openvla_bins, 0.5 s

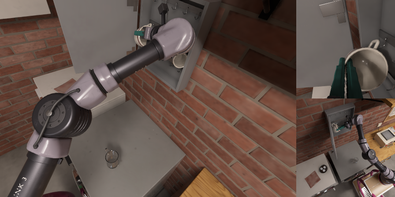R -41 -273 613, -54 -39 75, 82 -4 57, 3. Camera 903, 11 -68 -72

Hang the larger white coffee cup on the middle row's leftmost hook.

135 134 146 137 149 109 0
